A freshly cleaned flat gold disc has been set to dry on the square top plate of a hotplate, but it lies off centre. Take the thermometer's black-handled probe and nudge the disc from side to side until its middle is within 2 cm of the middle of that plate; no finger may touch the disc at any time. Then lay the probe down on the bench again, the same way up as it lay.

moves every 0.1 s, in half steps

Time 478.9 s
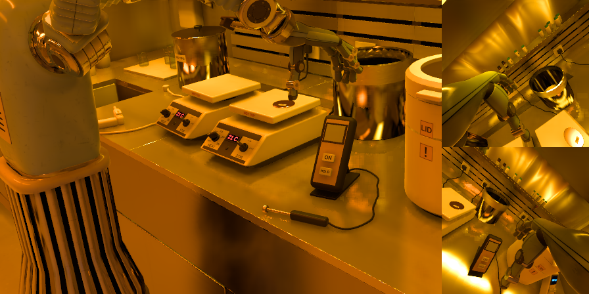C522 R539584524500600500580500560108t516523626i525655627m507655627r489656622l472656603e454500469 L527555619500600500420500440108t516477626i525345627m506345627r489344622l472344603e440538640

Rt500501500i500499500m500499500r500499500l500499501
R497502494500496500500t500508502i500488500m500488500r500488500l501493503
R490508481500492500500t500510502l500491503
R483514464500484500500t500511500i500488500m500488500r500488500l500488501 L498498500
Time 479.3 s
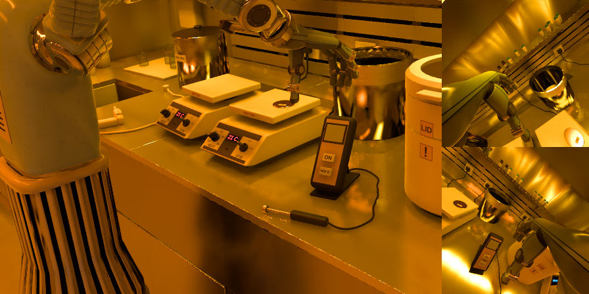C522 R538585522500600500577500563097t516531628i525644627m507644627r489645622l473647607e453503466 L527556619500600500420500440108t516477626i525345627m506345627r489344622l472344603e440538639

R474524450500476500500t500511499i500488500m500488500r500488500l500489499
R469530441500472502500t500511499i500488500m500488500r500488500l500489499e472556453
R465532437500468502500i500488500m500488500r500488500l500489500
R469528445500470502500t500507499i500488500m500488500r500488500l500488500
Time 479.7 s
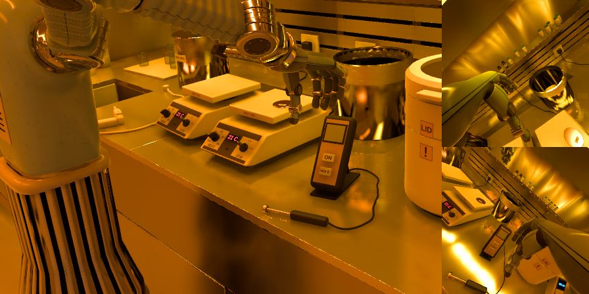C522 R531592509500600501561500579070t516543628i525629627m506630627r489630622l473632606e447515456 L527555619500600500420500440108t516477626i525345627m506345627r489344622l472344603e440538640

R477520460500480502500t500509500i500488500m500488500r500488500l500488500
R486512475500490502500t500512500i500489500m500489500r500490500l500495500
R493504489t500512500i500495500m500495500r500495500l500495500
R498500498498498500500t500508500i500499500m500499500r500497500
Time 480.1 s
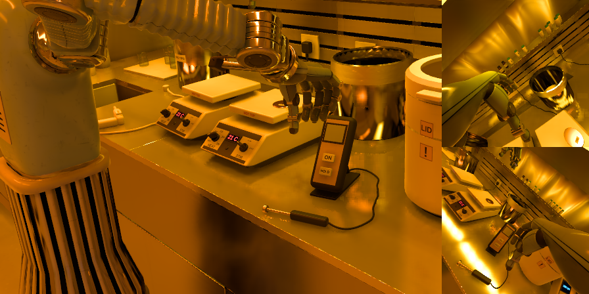C522 R529594504499600501555500583046t516555628i525618627m506618627r489619622l473622606e445519454 L527555619500600500420500440108t516477626i525345627m506345627r489344622l472344603e440538640

Ri500496500m500497500
Rt500503500i500499500m500499500
Ri500499500
Rt500510499i499494499m500497499
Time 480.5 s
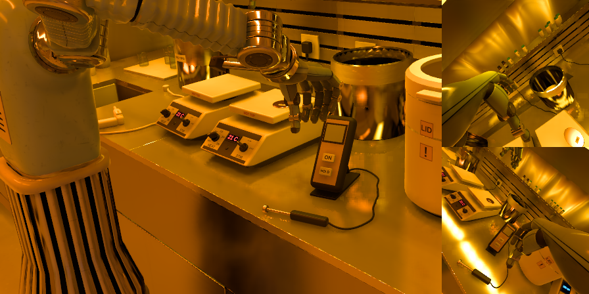C522 R529594504499600500555500584041t516559628i525616627m506617627r489618622l473621606e446519454 L527555619500600500420500440108t516477626i525345627m506345627r489344622l472344603e440538640

R498502500t500500499i500499500m500499500
R498508500t500506500i500496500m500498500e505492508 Le500502498
R500514500t500498500i501504501m500502501e509492513 L500498500e502504498
R500518500e509500513 Le502508496
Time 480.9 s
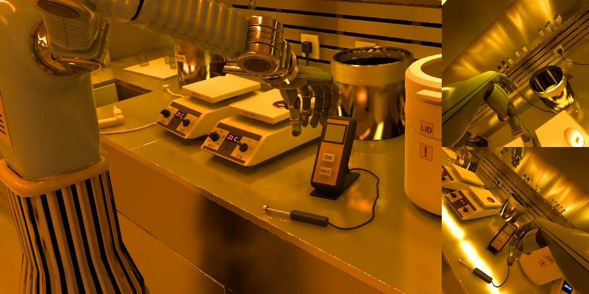C522 R529597504499600500555500584035t516563627i525614628m506616627r489618622l473621606e447518455 L527555619500600500420500440108t516477626i525345627m506345627r489344622l472344603e441539639

R500522502i500504500e507506513 L498498500e502510496
R498530500e507514515 Le504510496
R500534500e507518515 Le505512494
R500536500e507522515 Le505514492
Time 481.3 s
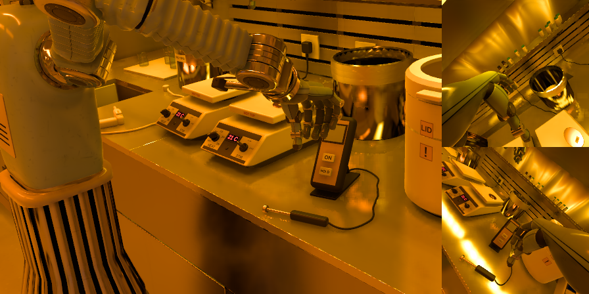C522 R529604504499600500555500584039t516562627i525617627m506617628r489618622l473621606e448520458 L527555619500600500420500440108t516477626i525345627m506345627r489344622l472344603e441541638

R500538502500500502500e507524515 L500496500e505514492
R498540502e507526515 Le505514492
R498540500e507526515 L498498500e505516492
R500540500e507528515 Le505516492
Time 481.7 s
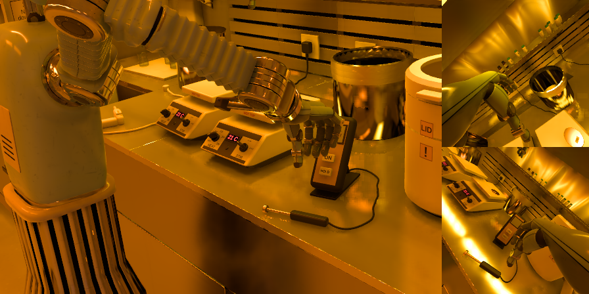C522 R529613504498600500555501584039t516562627i525617627m506617628r489618622l473621606e450526461 L527555618500600500420500440108t516477626i525345627m506345627r489344622l472344603e442545637

R500538500e507526515 Le505514492
R498536500e505524514 Le505514492
R498532500e505522512 Le505512492
R498528500e507518513 Le503512494
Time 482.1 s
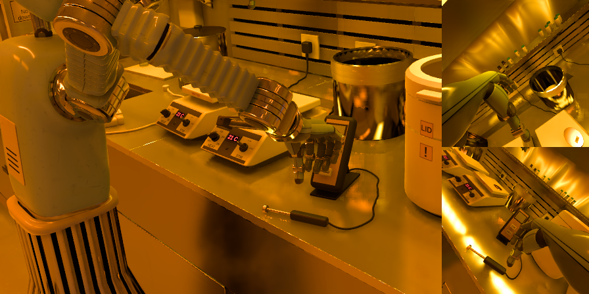C522 R529621504499600500555501584039t516562627i525617627m506617628r489618622l473621606e452532465 L527555618500600500420500440108t516477626i525345627m506345627r489344622l472344603e443548635

R500522502e507512513 L500500500e502510496
R498518502e505508510 Le502508496
R498512500e505504510 L498502500
Re505498508
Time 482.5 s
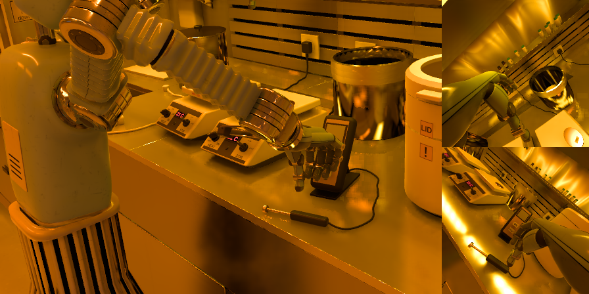C522 R528624504498600500555501584039t516562627i525617627m506617628r489618622l473621606e453534467 L527555618500600500420500440108t516477626i525345627m506345627r489344622l472344603e444549634

hold
L500500502
hold
hold
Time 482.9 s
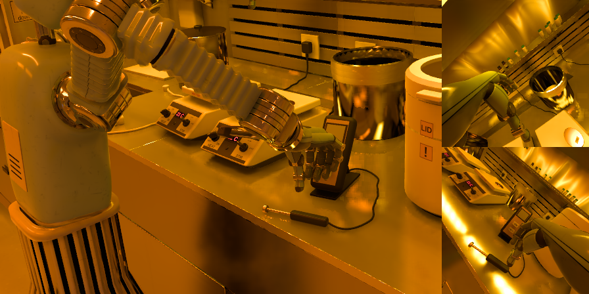C522 R529624504498600500555501584039t516562627i525617627m506617628r489618622l473621606e453533468 L527555619500600500420500440108t516477626i525345627m506345627r489344622l472344603e444549634

R500516502500502498500t500502500i500498500m500497500r500498500l500498500
R498534502m500499500r500497500l500497500
R498552502500502498500t500508499i500495499m500497499
R498562502t500503500i500498500
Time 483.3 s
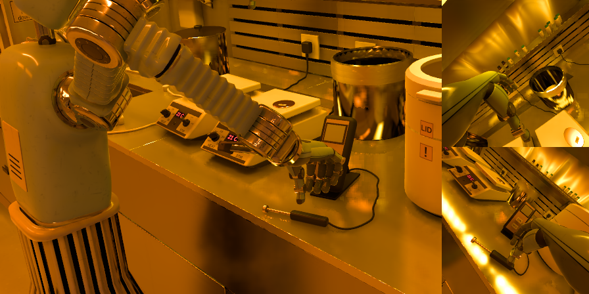C522 R528633505500600500556500583032t516566627i525613627m506615627r489615622l473618606e455537466 L527555618500600500420500440108t516477626i525345627m506345627r489344622l472344603e444549634

R498558502498500498500t500508499i500494499m500496499
R498550502t500497500i500501500m500500501
R498538502m500501500
R500526500i500503501
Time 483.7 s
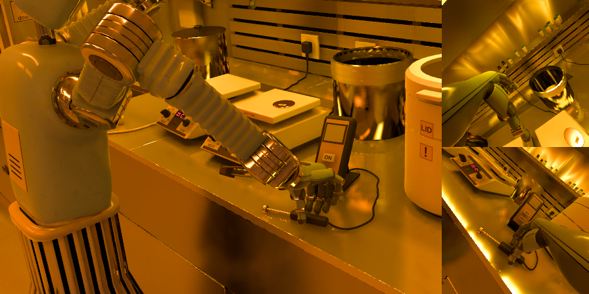C522 R528643505500600500556500583032t516565627i525613627m506614627r489615622l473618606e460543463 L527555618500600500420500440108t516477626i525345627m506345627r489344622l472344603e444549634

R500512500m500501500
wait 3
R498500500
Rt500505501i500495500m500495500r500495500l500495500
hold
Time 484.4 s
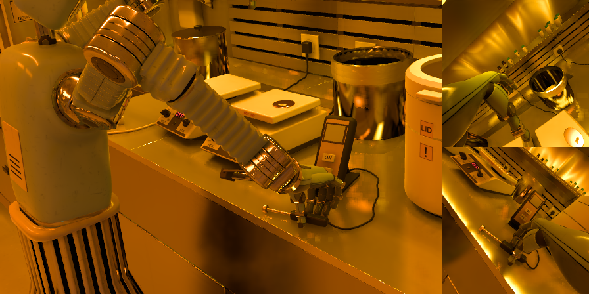C522 R528644505501600500556500583032t516565627i525613628m506614627r489614622l473617606e461544463 L527555619500600500420500440108t516477626i525345627m506345627r489344622l472344603e444549634

Rt500504500i500495500m500495500r500495500l500495500
Rt500505500i500495500m500495500r500495500l500495500
Rt500505499i500495500m500495500r500495500l500495500
Ri500495500m500495500r500495500l500495500
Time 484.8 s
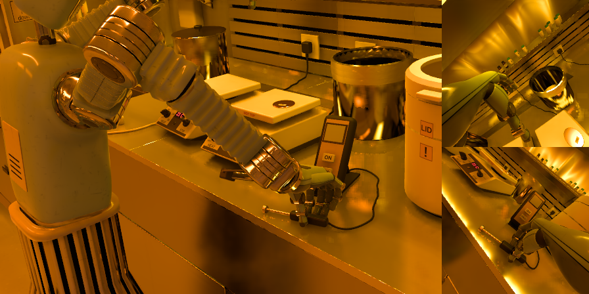C522 R528644505501600500556500583018t516572627i525606628m506607627r489607623l472610606e461544463 L527555619500600500420500440108t516477626i525345627m506345627r489344622l472344603e444549634

Ri500495500m500495500r500495500l500495500
Rt500501500i500498499m500499499r500495500l500495500
Rt501510498i499493498m500497499r500498499
Rt501519494i498489496m500495498r500497499
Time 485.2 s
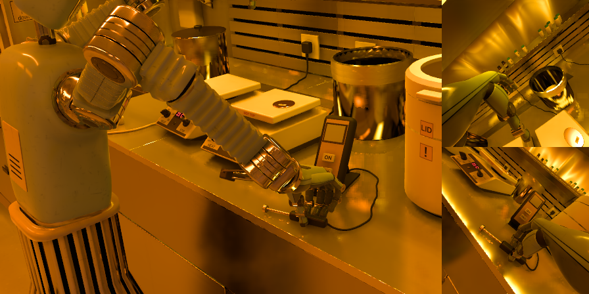C522 R528644505501600500556500583015t516572627i525604627m506604627r489603623l472604606e461544463 L527555619500600500420500440108t516477626i525345627m506345627r489344622l472344603e444549634

Rt501521493i498487496r500497499
Ri498486496m500493498l500498500
Rt502519490
hold
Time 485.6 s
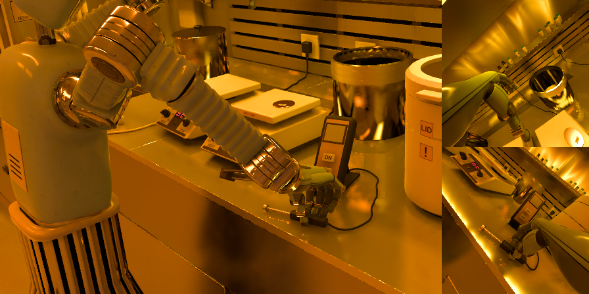C522 R528644505501600500556500583012t516575627i524603627m507604627r489603622l472602606e461544463 L527555618500600500420500440108t516477626i525345627m506345627r489344622l472344603e444549634

hold
R500490500
R500478500
R502460504
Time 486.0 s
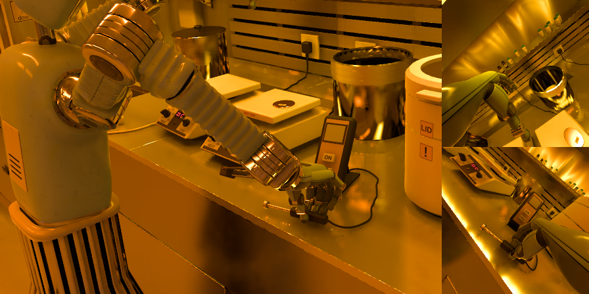C522 R529642505501600500556500583012t516575626i524603627m507603627r489603622l472602606e460543463 L527555618500600500420500440108t516477626i525345627m506345627r489344622l472344603e444549634

R507444507498498500500
R521428514494496501500
R532420521492494501500
R540416526490492501500
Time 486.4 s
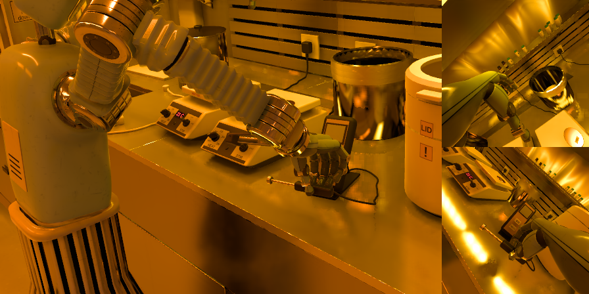C522 R533627507500600496554504584012t516575626i524603627m507603627r489603622l472602606e458535468 L527555618500600500420500440108t516477626i525345627m506345627r489344622l472344603e444549634

R544414530488490501500
R545416536488490501500
R544422544490490497500
R541434560493488491500
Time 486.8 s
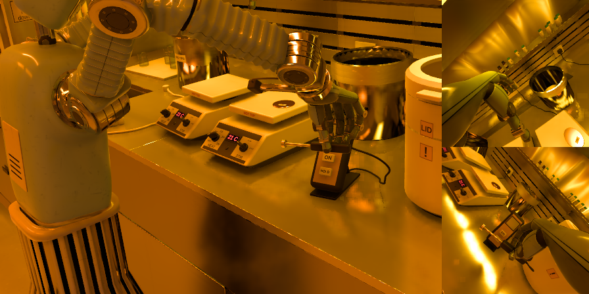C522 R543609515500599486547512587012t516575626i524604627m507603627r489603622l472602606e462528477 L527555619500600500420500440108t516477626i525345627m506345627r489344622l472344603e444549634

R538444572495486490500
R535450579497484488500
R535454585499484484500
R535456587499484484500e533514515
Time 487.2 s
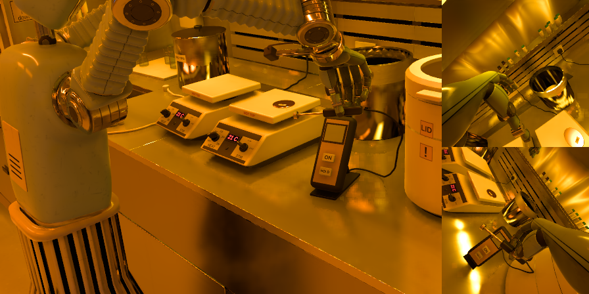C522 R552598531510598483538512592012t516575626i524604627m507603627r489603622l472602606e468527483 L527555619500600500420500440108t516477626i525345627m506345627r489344622l472344603e444549634

R535456585499482484500e537518515
R533458581499484484500e536510527
R529462581499484484500e533504537
R519470578501484484500e527506530
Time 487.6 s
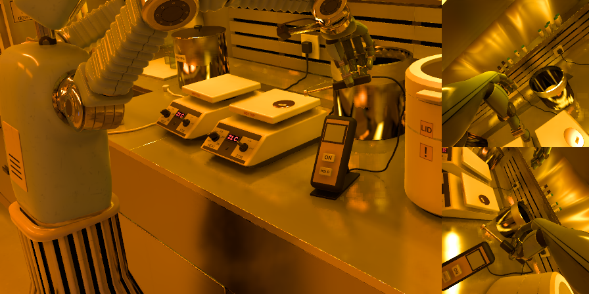C522 R560589550522596483527511596012t516575626i524604627m507603627r489603622l472602606e476529490 L527555618500600500420500440108t516477626i525345627m506345627r489344622l472344603e444549634

R506480573503486484500e519506518
R486496569506488482500e506502505
R470510568508488481500
R458518569510488481500
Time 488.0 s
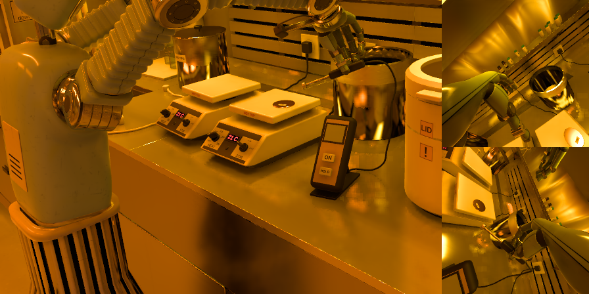C522 R558588566535593488519506598012t516575626i524604627m507603627r489603622l472602606e479530493 L527555619500600500420500440108t516477626i525345627m506345627r489344622l472344603e444549634

R454522568510488483500t502517492m499493498
R458524569510486483500
R466526567510486483500
R482526563511484485500
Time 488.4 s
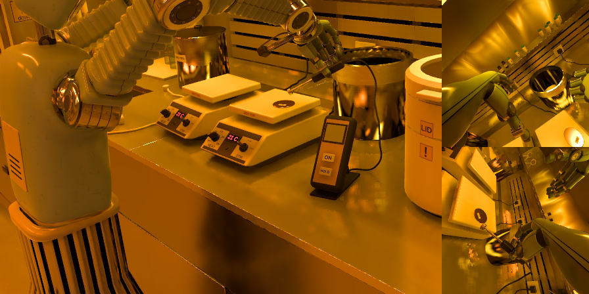C522 R551593581548588497509498600012t516575625i524603627m506603627r489603622l472602606e480530493 L527555619500600500420500440108t516477626i525345627m506345627r489344622l472344603e444549634

R499522556513484485500
R511516539511488489500
R514510523509492493500
R507502511
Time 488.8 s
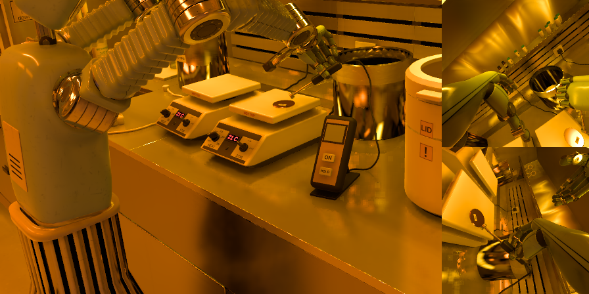C522 R553597591554584508500491600012t516575625i524603627m506603627r489603622l472602606e487538495 L527555619500600500420500440108t516477626i525345627m506345627r489344622l472344603e444549634

R500500502502498498500
hold
hold
R500506502
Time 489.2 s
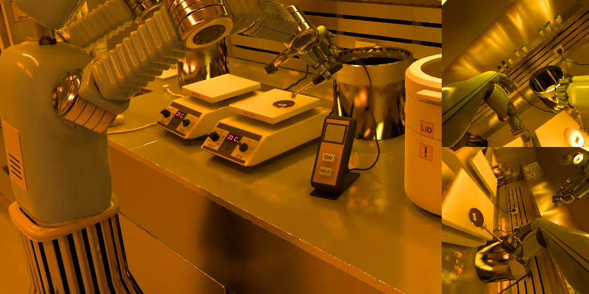C522 R553597592555583509499490599012t516575625i524603627m506603627r489603622l472602606e488539494 L527555619500600500420500440108t516477626i525345627m506345627r489344622l472344603e444549634

R498516502500500498500
R498524502500500496500
R496526504498500496500
R493520509498498496500
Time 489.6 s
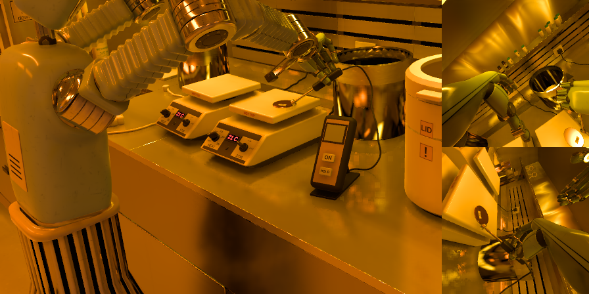C522 R553602592556582509499490600012t516575625i524603627m506603627r489603622l472602606e489541494 L527555618500600500420500440108t516477626i525345627m506345627r489344622l472344603e444549634

R489512513
R486506517
R484502519
R486500519
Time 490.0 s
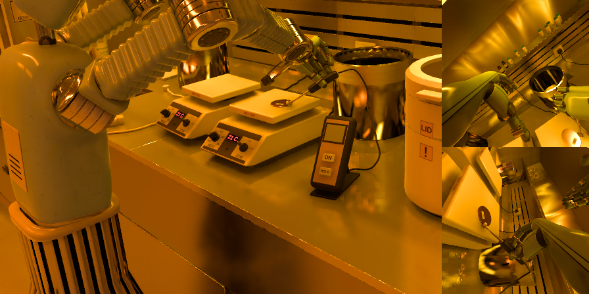C522 R550604596557582509498491600012t516575625i524603627m506603627r489603622l472602606e490541497 L527555618500600500420500440108t516477626i525345627m506345627r489344622l472344603e444549634

R486500521
R486500521
R486500519
R487498515
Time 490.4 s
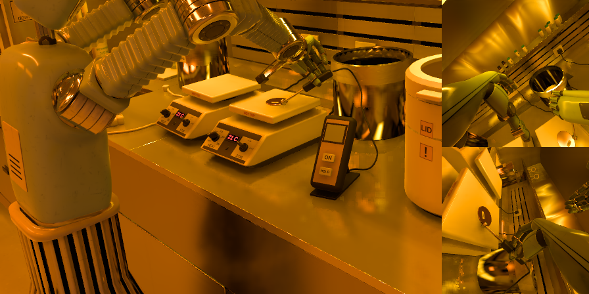C522 R547604600557582509498491600012t516575625i524603626m506603627r489603622l472602606e490539500 L527555619500600500420500440108t516477626i525345627m506345627r489344622l472344603e444549634

R491500511
R495500508
hold
Rt501517493i499487497r500496498
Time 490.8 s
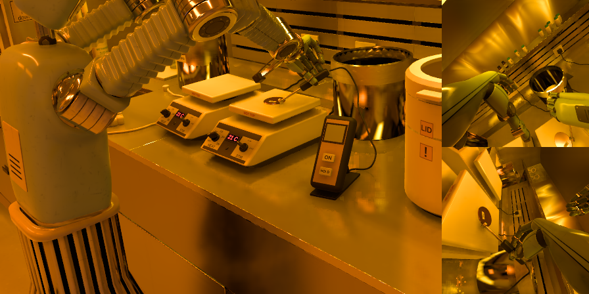C522 R546604602557582509498491600012t516575625i524603626m506603627r489603622l472602606e490538501 L527555619500600500420500440108t516477626i525345627m506345627r489344622l472344603e444549634

hold
hold
R502496498
R503490494
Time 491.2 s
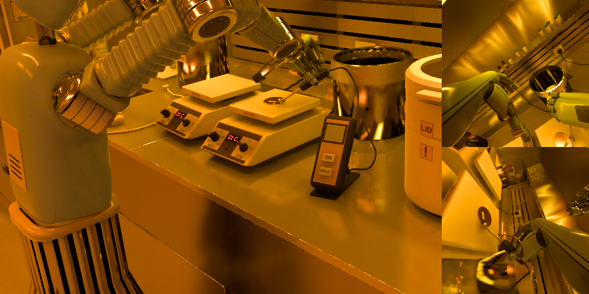C522 R546603602557582509498491600012t516574626i525603627m506603627r489602622l472602606e489538501 L527555619500600500420500440108t516477626i525345627m506345627r489344622l472344603e444549634

R501480488500500500500
R496472482500500504500
R479476466497500510500
R464488449495498516500
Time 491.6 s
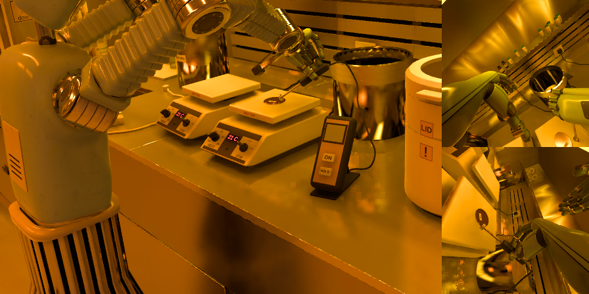C522 R545599597554584508498491600012t516574626i525603627m506603627r489602621l472602606e486535498 L527555619500600500420500440108t516477626i525345627m506345627r489344622l472344603e444549634

R454502432492496521500
R447514421490496527500e467500441
R443518417489496529500e467506439
R443518417489496529500
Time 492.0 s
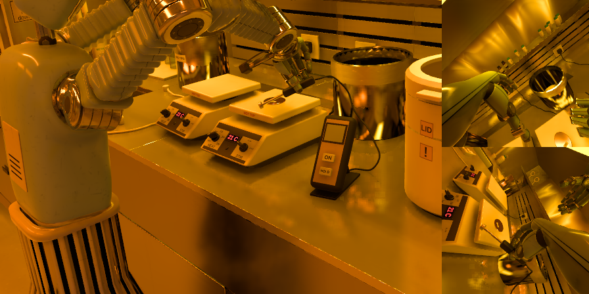C522 R533601580537593505496496600012t516574626i525603627m506603627r489602621l472602606e479535484 L527555618500600500420500440108t516477626i525345627m506345627r489344622l472344603e444549634

R443520419490494527500
R446528423490494527500
R456544432492496525500
R465562441494498522500
